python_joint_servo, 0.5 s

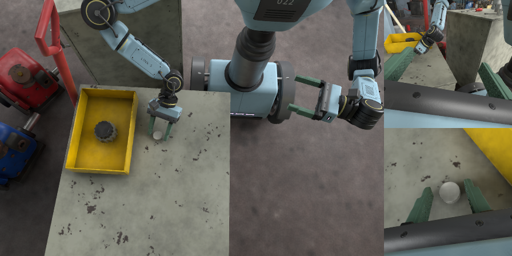R joints 73 69 -120 124 -1 -66 -67, 418 -368 21, 72 -24 -65, -31 -95 0, 53. L joints 19 25 -15 112 115 -85 111, 325 65 233, -31 -95 -7, -93 32 -20, 110. Torso joints 86. Camera 712 -242 977, -32 0 -95, -5 100 2
right.servo_j([1.274, 1.207, -2.090, 2.157, -0.016, -1.151, -1.169])
right.gripper.move(0.053)
left.servo_j([0.334, 0.433, -0.269, 1.960, 2.015, -1.481, 1.931])
left.gripper.move(0.110)
torso.move(0.086)

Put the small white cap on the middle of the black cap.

right.servo_j([1.274, 1.210, -2.090, 2.156, -0.017, -1.147, -1.170])
right.gripper.move(0.000)
